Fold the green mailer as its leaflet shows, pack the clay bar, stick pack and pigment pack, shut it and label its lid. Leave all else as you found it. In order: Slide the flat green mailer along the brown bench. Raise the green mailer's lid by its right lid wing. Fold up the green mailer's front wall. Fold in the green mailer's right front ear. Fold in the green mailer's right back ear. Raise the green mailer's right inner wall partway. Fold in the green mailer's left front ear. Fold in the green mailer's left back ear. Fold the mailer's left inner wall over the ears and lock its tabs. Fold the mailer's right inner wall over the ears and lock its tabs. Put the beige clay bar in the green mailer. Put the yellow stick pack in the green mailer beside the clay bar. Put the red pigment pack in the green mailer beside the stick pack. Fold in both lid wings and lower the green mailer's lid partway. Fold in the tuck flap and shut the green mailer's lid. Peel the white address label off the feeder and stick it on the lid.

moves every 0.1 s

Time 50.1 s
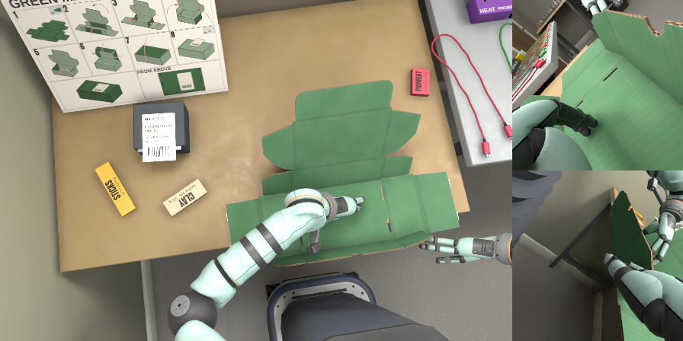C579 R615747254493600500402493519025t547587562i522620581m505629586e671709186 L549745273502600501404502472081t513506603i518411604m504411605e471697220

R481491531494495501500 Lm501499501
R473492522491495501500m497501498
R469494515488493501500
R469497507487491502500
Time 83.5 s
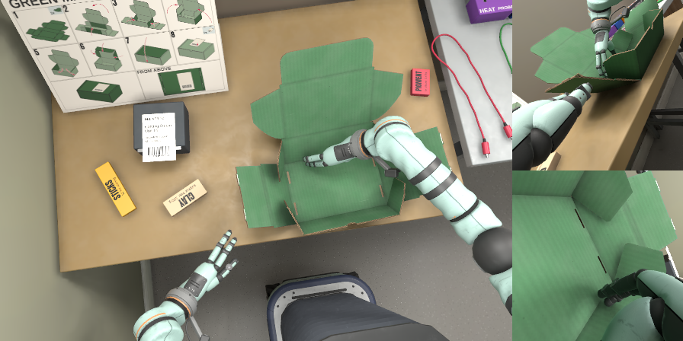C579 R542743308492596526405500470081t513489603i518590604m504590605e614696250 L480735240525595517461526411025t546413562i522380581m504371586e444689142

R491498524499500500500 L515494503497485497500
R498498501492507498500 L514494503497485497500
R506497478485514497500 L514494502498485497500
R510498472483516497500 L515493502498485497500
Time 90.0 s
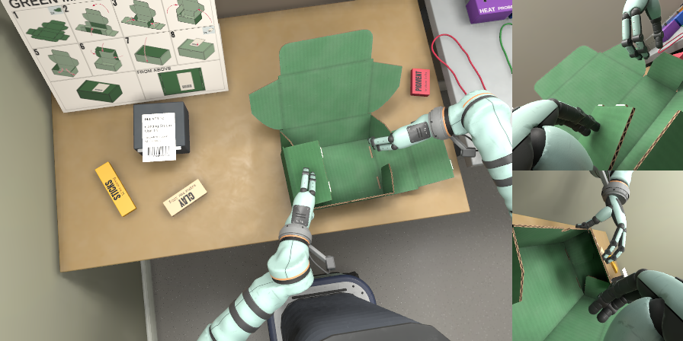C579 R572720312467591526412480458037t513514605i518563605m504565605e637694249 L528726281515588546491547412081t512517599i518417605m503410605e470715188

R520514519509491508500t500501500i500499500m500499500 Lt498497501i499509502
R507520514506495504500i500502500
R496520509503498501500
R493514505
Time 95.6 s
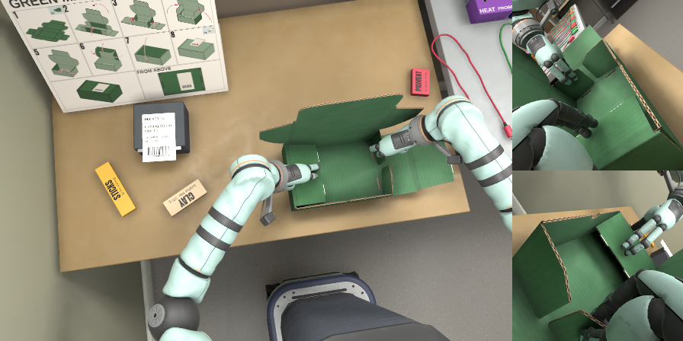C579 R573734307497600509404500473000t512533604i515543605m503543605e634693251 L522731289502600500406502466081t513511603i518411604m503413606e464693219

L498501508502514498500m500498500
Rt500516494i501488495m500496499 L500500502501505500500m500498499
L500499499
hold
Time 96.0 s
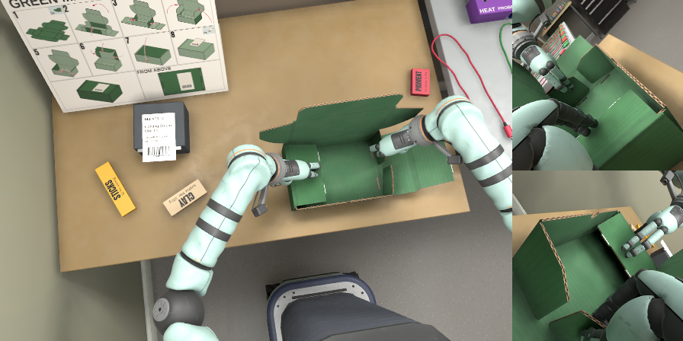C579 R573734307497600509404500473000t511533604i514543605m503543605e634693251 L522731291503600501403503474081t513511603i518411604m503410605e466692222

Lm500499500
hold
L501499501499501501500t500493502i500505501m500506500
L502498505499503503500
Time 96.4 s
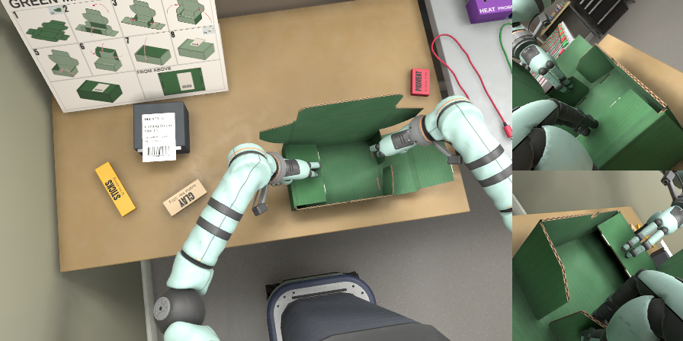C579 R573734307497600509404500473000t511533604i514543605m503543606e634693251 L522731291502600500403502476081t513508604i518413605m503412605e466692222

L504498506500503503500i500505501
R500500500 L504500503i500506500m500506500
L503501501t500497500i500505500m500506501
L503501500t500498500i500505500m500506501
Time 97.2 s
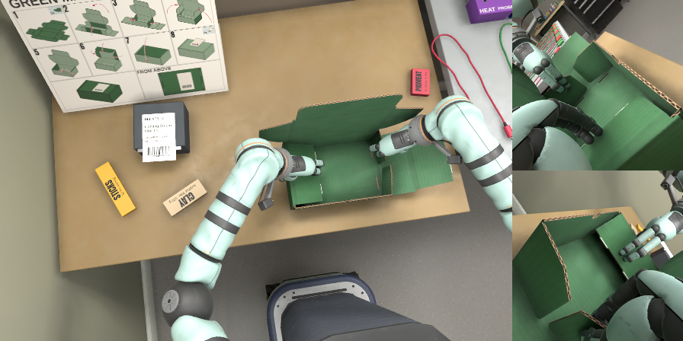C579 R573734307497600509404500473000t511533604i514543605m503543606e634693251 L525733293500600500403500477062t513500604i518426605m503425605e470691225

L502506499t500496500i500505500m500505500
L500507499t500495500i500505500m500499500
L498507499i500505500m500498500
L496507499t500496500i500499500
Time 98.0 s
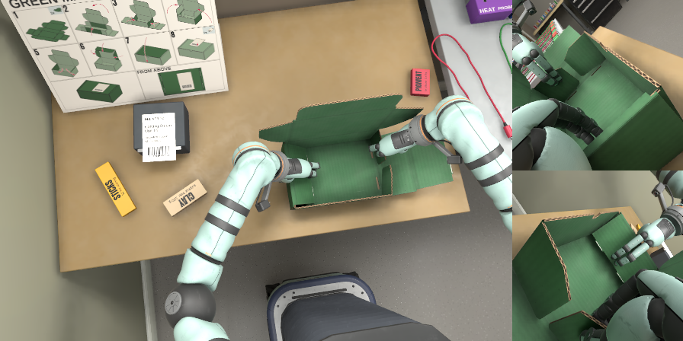C579 R573734307497600509404500473000t511533604i514543605m503543606e634693251 L523739293500600500403500477051t513490605i518428605m503425605e471693224

L496503498t500496500
L495503499t500496500
L495502499t500496500
L495501498t500496500
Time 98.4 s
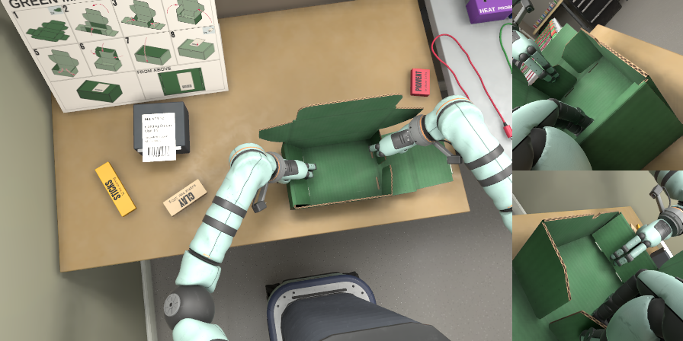C579 R573734307497600509404500473000t511533604i514543605m503543606e634693251 L521740293500600500403500477047t513486605i518428605m503425605e470694223

Rt500515494i502487495 L495501498i500501500
L495501499t500497500i500501500
L495500499t500497500
L496500498
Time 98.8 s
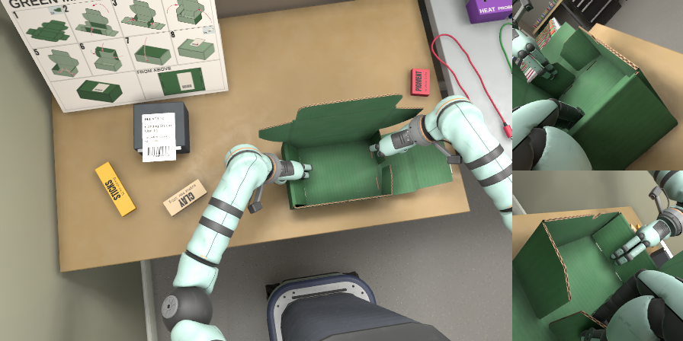C579 R573734307497600509404500473000t511533604i514543605m503543606e634693251 L519741292500600500403500477044t513482605i518427605m503424605e469694222

L497500498t499497500i500501500
L497500499t499497500
hold
Lt500497500
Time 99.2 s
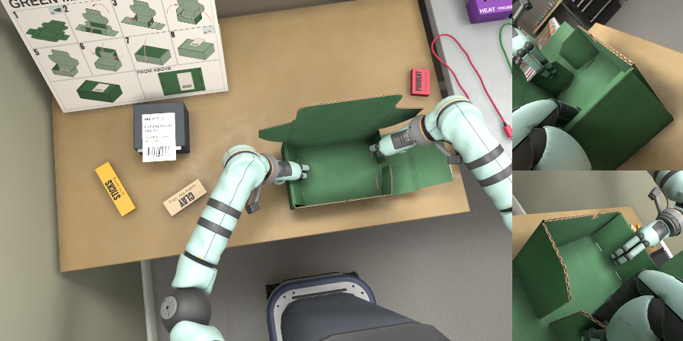C579 R573734307497600509404500473000t511533604i514543605m503543606e634693251 L518741292500600500403500477042t512479605i518426605m503424605e469694222

Lt500497500
Lt500497500
Lt500497500
Lt500497500
hold
Lt500498500
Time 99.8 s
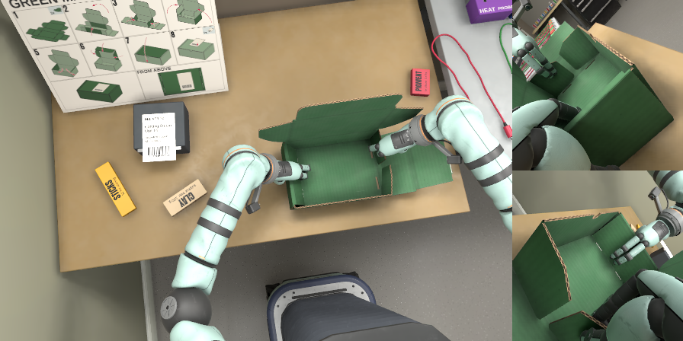C579 R573734307497600509404500473000t511533604i514543605m503543606e634693251 L518741292500600500403500477036t513474605i518426605m503424605e469694222

Lt500498500
Lt500497500
L499499499t500497500
L498499499t500497500
L498499498t500497500
L497499498t500497500
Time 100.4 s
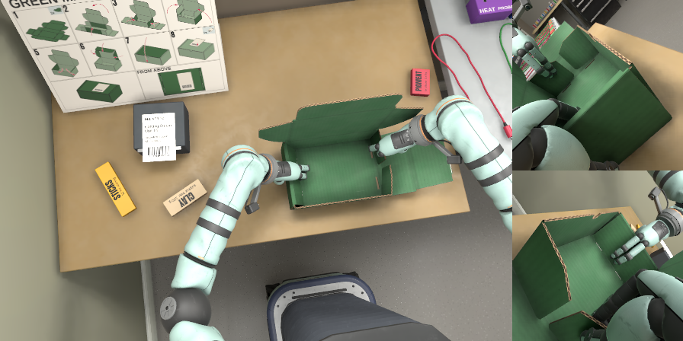C579 R573734307497600509404500473000t511533604i514543605m503543606e634693251 L518741292500600500403500477033t513470605i518426605m503424605e469694221

L497498499t500497500
L497498499t500497500
Lt500497500i500502500m500501500
Lt500496500m500501500
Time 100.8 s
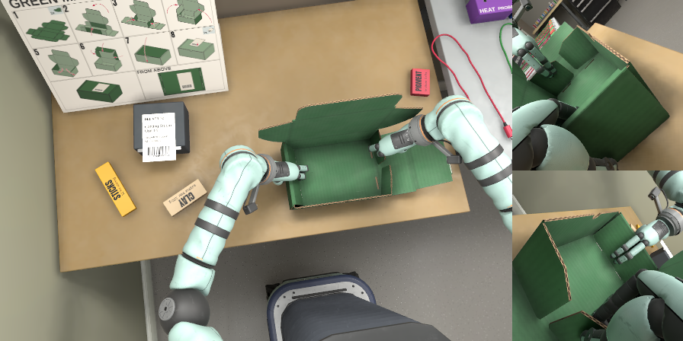C579 R573734307497600509404500473000t511533604i514543605m503543606e634693251 L517741292500600500403500477031t513467605i518424605m503423605e468694221

Lt499496500m500501500
Lt500496498i500506501m500502500
Lt501486493i500514500m500507500
Lt503477486i499522498m500511499
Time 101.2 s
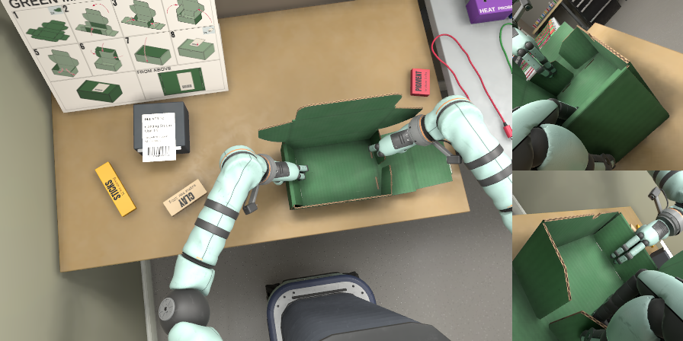C579 R573734307497600509404500473000t511533604i514543605m503543606e634693251 L517741292500600500403500477025t513462603i518425605m503423605e468694221

Lt504475485i499524497m500512499
L499499499
L498499499
Lt504477487i500520497m500509499
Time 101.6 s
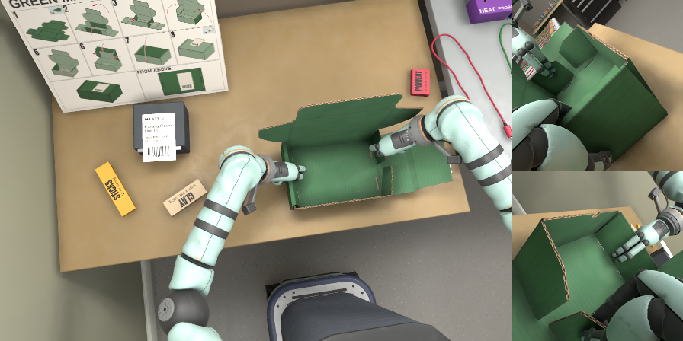C579 R573734307497600509404500473000t511533604i514543605m503543606e634693251 L516741292500600500403500477015t513459602i517432605m503429605e468694221

L499498499t503477487i500519497
L499498499
Lt502478487i499518496m500506498
Lt502479489i499518496m500506499
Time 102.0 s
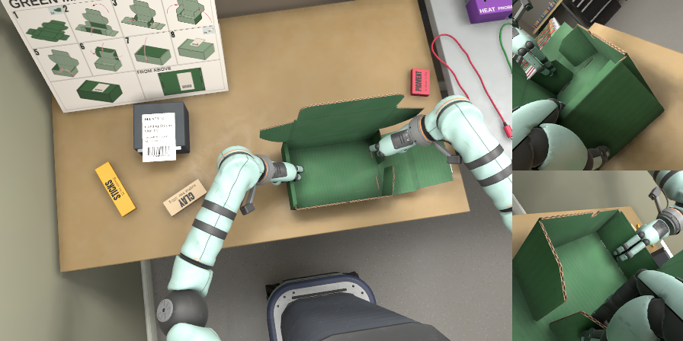C579 R573734308497600509404500473000t511533604i514543605m503543606e634693251 L515741292500600500403500477006t514454601i518437605m503434604e467694221

Lt502479489m500506499
Lt502479489i500517496
Lt503477488m501506499
L501499499t502483491i500514497m501504499
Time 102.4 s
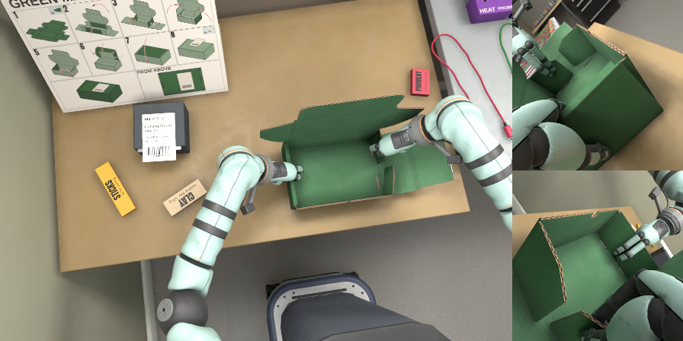C579 R573734308497600509404500473000t511533604i514543605m503543606e634693251 L515741292500600500403500477004t513453602i517438605m503435604e467694221

L501500499t501487494i500511498m500503500
L501502499t500490495i500510498m500502499
L501503499t500492496i500508498m500501499
L501505499t500493497i500507499
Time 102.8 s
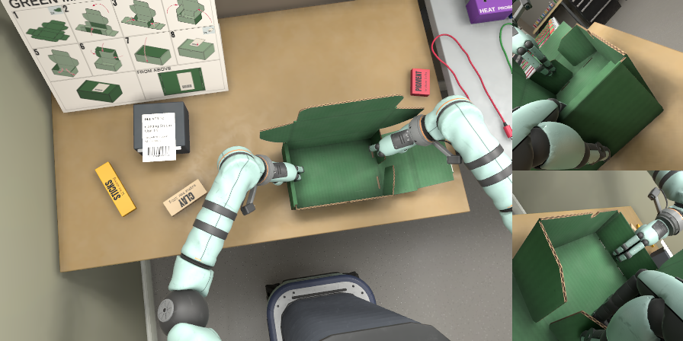C579 R573734307497600509404500473000t511533604i514543605m503543606e634693251 L516742292500600500403500477005t513454603i518437605m503435604e468694221

L501507499t500494497i500506499m500500501
L500507499t500494498i500505500m500499501
L500506499499500501500t500494498i500504500m500500501
Lt501493497
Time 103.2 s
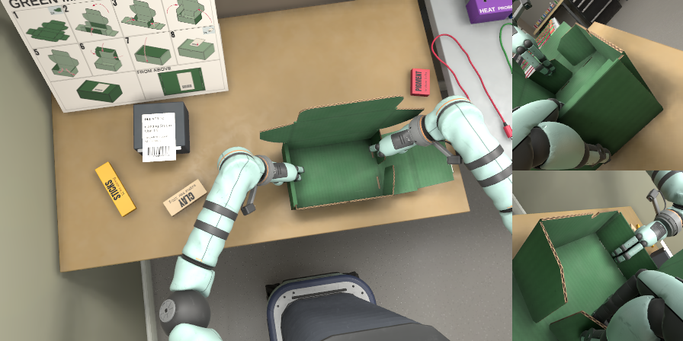C579 R573734307497600509404500473000t510533604i514543605m503543606e634693251 L516743292501600500403501477007t512456603i518438605m504435605e468695221

Lt501492497i500505499m500503500
hold
Rt500508497i502492497m501497498 L500504499
Rt500501500i500499500m500499500 Lt501493497m500500499
Rt500499500i499501500m500501500 L500503499
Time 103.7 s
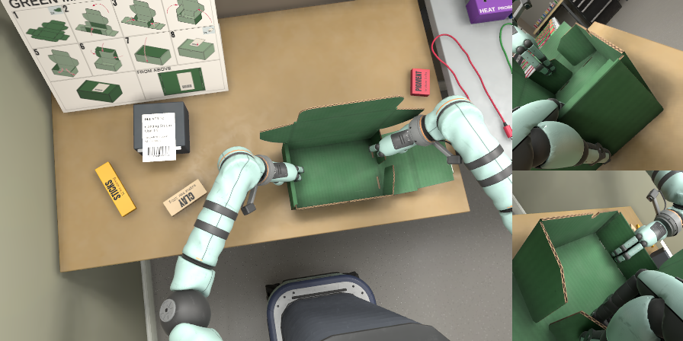C579 R573734307497600509404500473000t511531604i515543606m503543605e633693251 L516743292501600500403501477006t512456603i518438605m504436605e468695221

Rt500499500i499502500m500502500
Rt500499500i499504501m500503500
Rt500498500i499504500m500503500
R502494499499501500500t501492500i500512500m500510500
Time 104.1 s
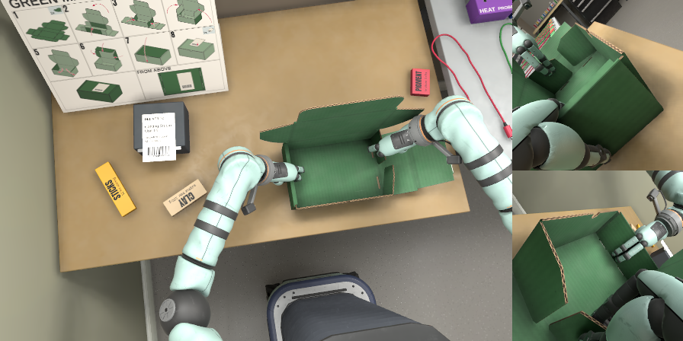C579 R573735307497600509404500473004t510529605i514545606m503546606e633693251 L516743292501600500403501477006t512456603i518438605m504436604e468695221

R504483497499502500500t502487500i501514500
R509477496497506501500t502483500i501518500m500513500
R517479495492515502500t501482500i503518500m501514500
R523483494489521503500t501482499i503518499m501517500
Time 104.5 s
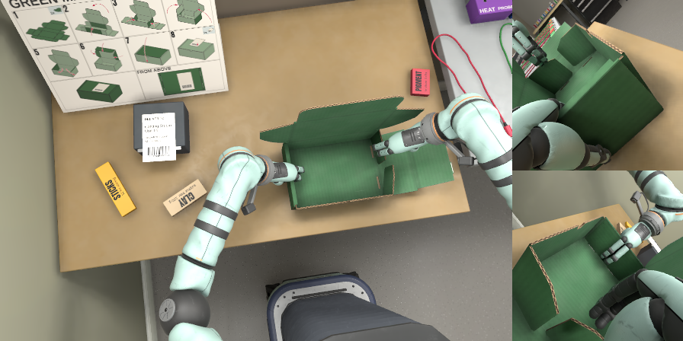C579 R577727306497600503401497485036t512513605i515563606m503560606e640691250 L516743292501600500403501477006t512456603i518438605m504436604e468695221

R526486495488522503500t500487500i503514500m500517500
R530488496487522504500t500493500m500513500
R535491498487522505500i501504500e526502485
R541495499488521507500
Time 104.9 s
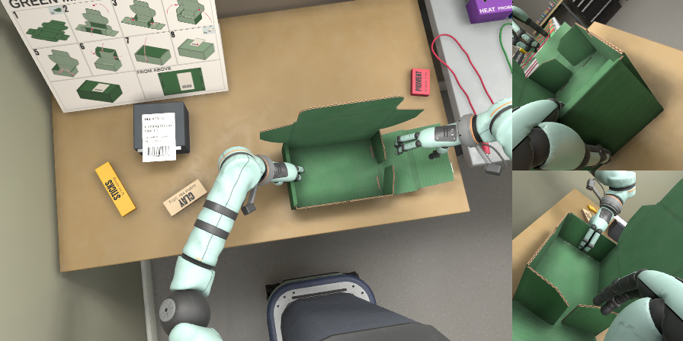C579 R590722304489598487403492521063t512501605i518577606m503577606e653691245 L516743292501600500403501477006t512456603i518438605m504436604e468695221

R547499501488520508500
R549501502487520509500
R549504503487521510500
R544507503488520511500 Lt502493497m500501500
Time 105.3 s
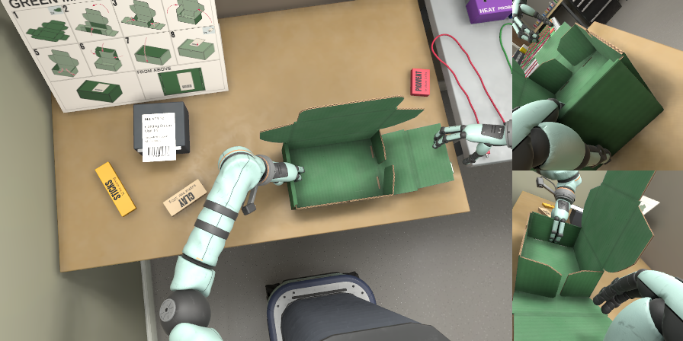C579 R611722305469592474416486552064t512501605i518578606m503578606e665692236 L516743292500600500403501477006t512456603i518439605m504436604e468695221

R534510502490519512500
R523514501492518513500
R511517500493516513500 L499503499
R497519498495513510500
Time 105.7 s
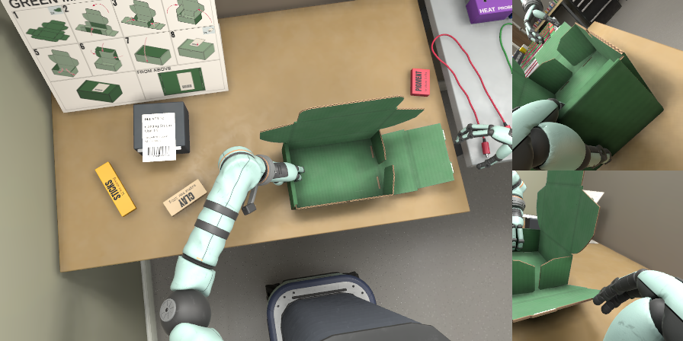C579 R622728305444579474437480575064t512501605i518578606m503578606e667696228 L516743292500600500403500477006t513456603i518439605m504436604e468695221

R483521496497508506500
R474511494501501502500
R473491492508493497500
R474479491513488494500
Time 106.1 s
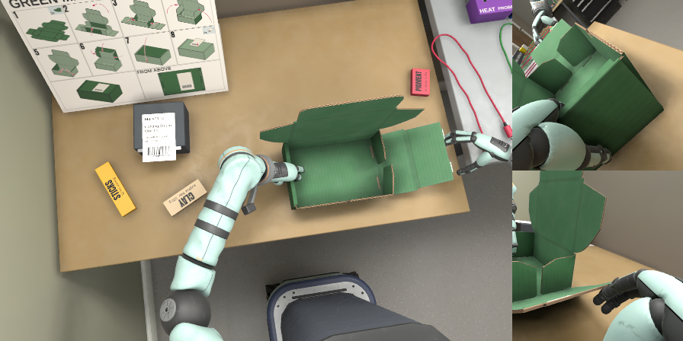C579 R612732303441578478440476576064t512501605i518578606m503578606e664702225 L516743292500600500403500477006t513456603i518439605m504436604e468695221

R475478490515486494500
R476481490515486496500
R476485491515487497500
R474487492515486498500
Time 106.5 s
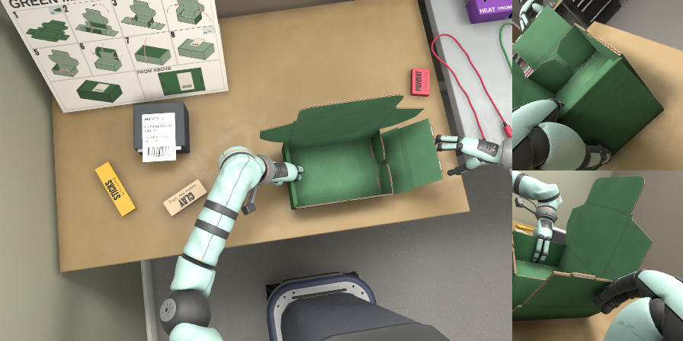C579 R602724299451586486424466555064t512501605i518578606m503578606e663702226 L516743292500600500403500477006t513456603i518439605m504436604e468695221

R471487493515485498500
R470488495514486497500
R469489497514486496500
R468492498513485495500e480500517
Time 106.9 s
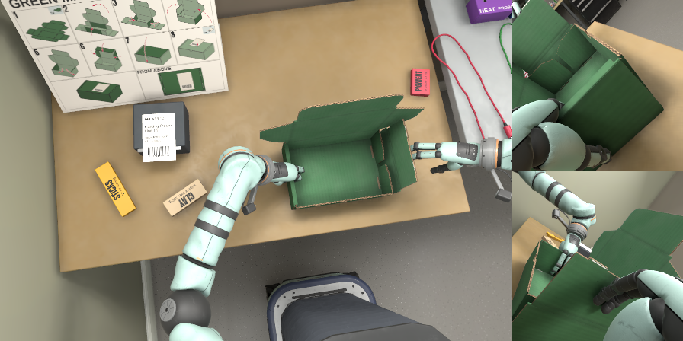C579 R589720297457590496413460528064t512501605i518577606m503578606e658702231 L516743292500600500403500477006t513456603i518439605m504436604e468695221

R469496499512484493500
R470502500509486492500
R473507501505488492500
R477512501502490490500i500503499
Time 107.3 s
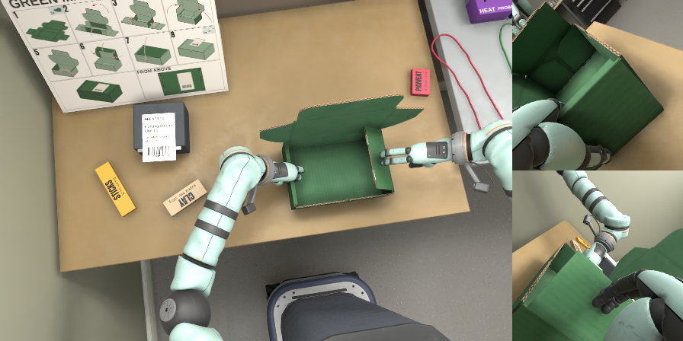C579 R577721298468595500405468503062t512501605i518574606m503578606e649700239 L516743292500600500403500477006t513456603i518439605m504436604e468695221

R480515502501492489500i500504499 Li499504499
R484517502501494487500i500505499
R489519502501496484500i500502500m500501500
R494516502501497486500i500500501
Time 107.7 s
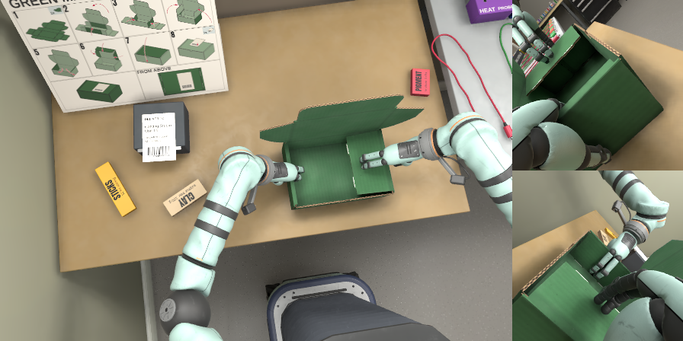C579 R570729299488599499401488493065t512501605i518579605m504577605e641697246 L516743292500600500403500477006t513456603i517438605m504436604e468695221

R498508501500499492500m500501500
hold
R501499499i500499500
hold
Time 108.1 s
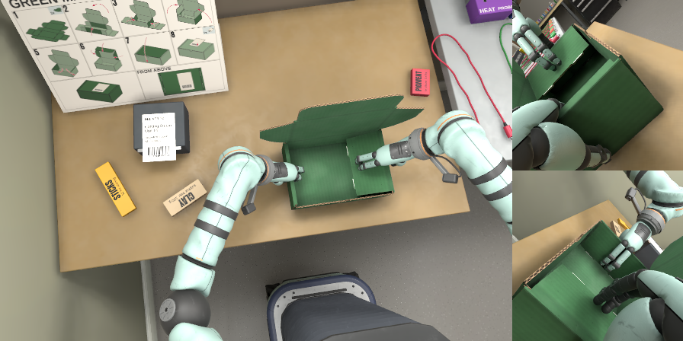C579 R570731299495600499400495492065t512501605i518578606m503578605e639696247 L516743292500600500403501477006t513456603i517438605m504436604e468695221

R499502500500500499500t500504500i500497500m500495500
R496507502500500496500i500497500
R496510503501500495500i500497500m500495500
R499509501t500503500i500497500m500495501
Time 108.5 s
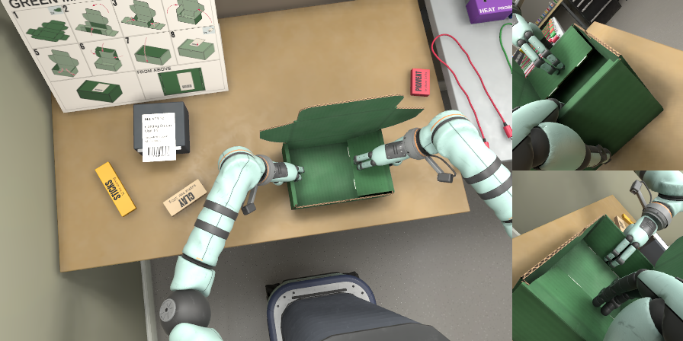C579 R569734300499600500400499491058t512504605i517575606m504574605e637696248 L516743292500600500403501477006t513456603i517438605m504436604e468695221

R502508500500500499500t500503500i500497500m500500501
R503507500t500504500i500497500m500501500
R504506500i500497500m500502500
R504505500t500504500i500501500
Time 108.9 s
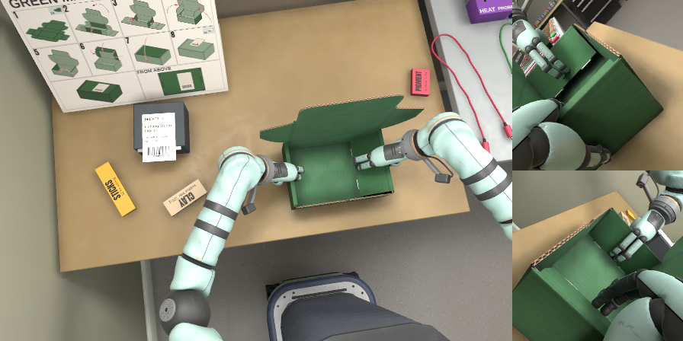C579 R570737300500600500400500491053t513508605i517573606m503574605e637697247 L516743292500600500403501477006t513456603i517438605m504436604e468695221

R504504500
R504504500t500503500
R504503500t500504500i500501500
R504503500
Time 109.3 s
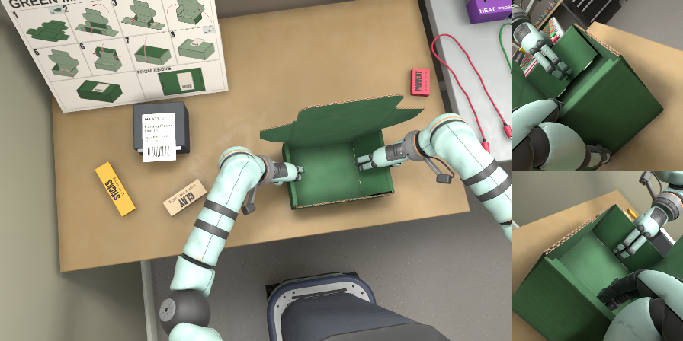C579 R571739300500600500400500491051t513511605i517574606m503575605e637697247 L516743292500600500403501477006t513456603i517438605m504436604e468695221

R505503501t500504500i500501500
R506502501t500503500
R506501500t500504500
R505501500i500501500m500500499
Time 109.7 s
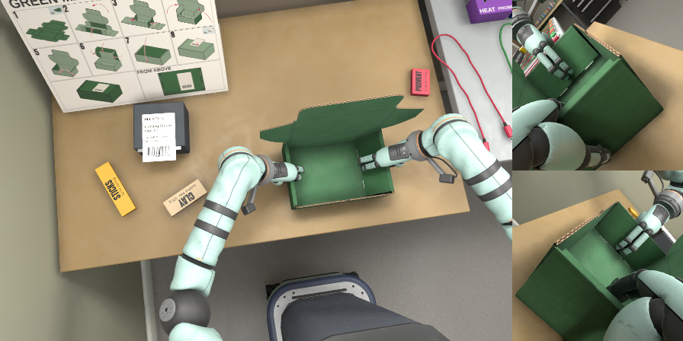C579 R573740300500600500400500491049t513515605i517576605m504576605e638697246 L516743292501600500403501477006t513456603i517438605m504436604e468695221

R505501501t500504500m500500499
R505500501m500499500
R504500500t500504500m500499501
R503500500i501500500m500499501
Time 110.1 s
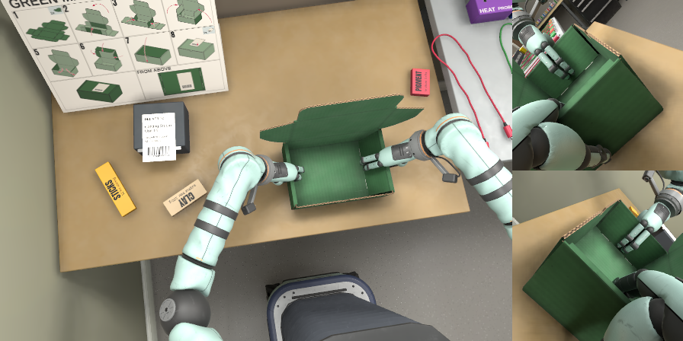C579 R575741301500600500400500491047t513519605i518578605m504578605e639697246 L516743292501600500403501477006t513456603i517438605m504436604e468695221

Rt500504500i501500500m500499500
Ri500500499m500500499
Rt500504500i499500500 Lt501494498i500505499m500502499
Rt500504500
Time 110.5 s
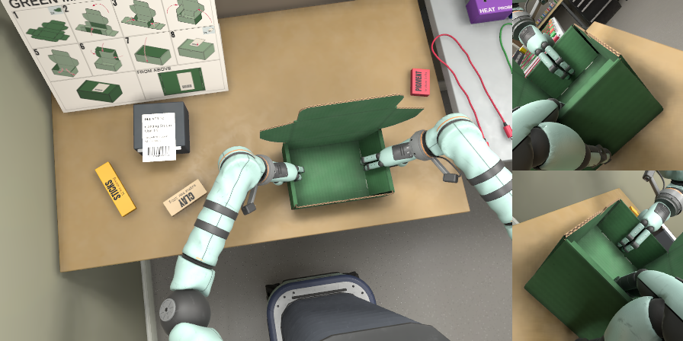C579 R575741301500600500400500491043t513523605i518579605m504579605e639697246 L516743292501600500403501477006t513456603i517438605m504436604e468695221

Rm500499501
Rt500503500
Ri500499500
Rt499503500m500499500
Rt499503500m500500499
Rt500504500m500500499
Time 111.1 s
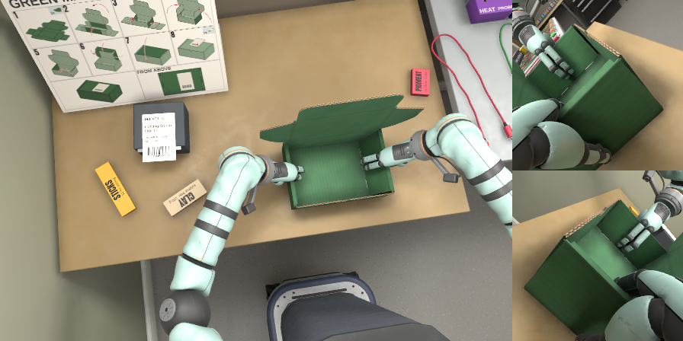C579 R575741301500600500400500491039t513528605i517579605m504580605e639697246 L516743292501600500403501477006t513456603i518438605m504436604e468695221

R501500499t500504499m499500500
R502499500t500504499m500500501
R503499500t500503500
R504499500m500499500
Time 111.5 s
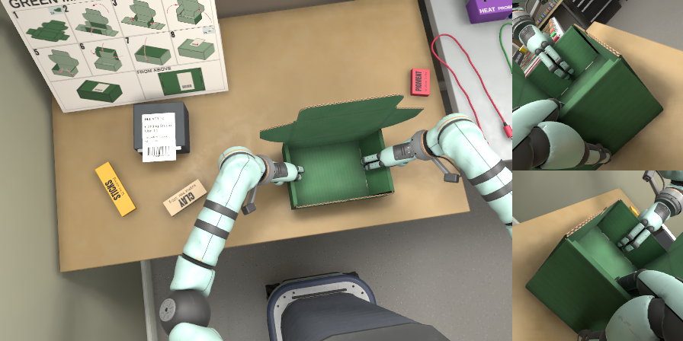C579 R576741301500600500400500491036t513532604i518580605m503581605e639697246 L516743292501600500403501477006t513456603i518438605m504436604e468695221

Rm500500499
R502499500t500503500m500500499
R502499500t500504500m500500501
Rt500502500m500499501
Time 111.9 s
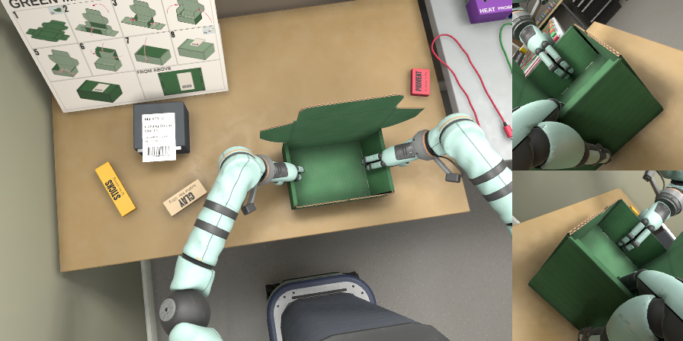C579 R577741301500600500400500491034t513534605i518580605m503582605e640697246 L516743292501600500403501477006t513456603i518438605m504436604e468695221

Rt501506497i500492501m500496500
Rt502515492i500485501m500492500
Rt503524486i500477500m500488500
Rt503521487i499477499m500488500
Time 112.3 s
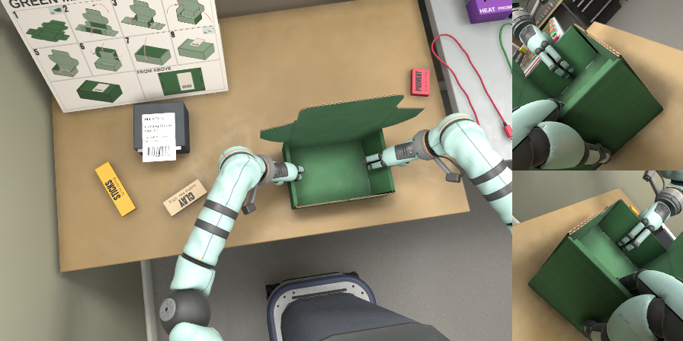C579 R577741301500600500400500491022t514542601i518576606m503578605e640697246 L516743292501600500403501477006t513456603i518438605m504436604e468695221

Rm500490499
Ri499479498
Rt503520488
Rm500492499
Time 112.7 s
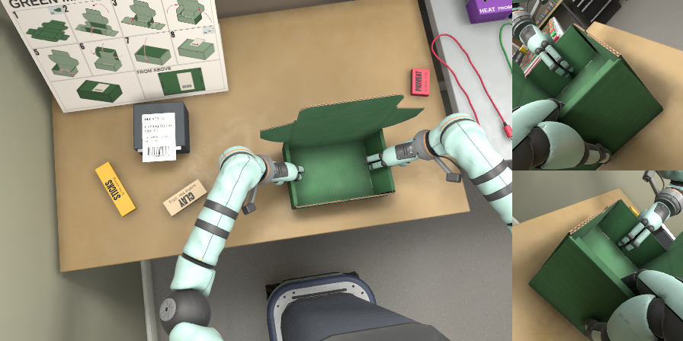C579 R577741301500600500400500491017t514543601i517572606m503574605e640697246 L516743292500600500403500477006t513456603i518438605m504436604e468695221

Rt503521488i500481498m500493499
R500499499
R500499499t503521488i500482497m500494499
R501498500t502521488i500482497m500494499
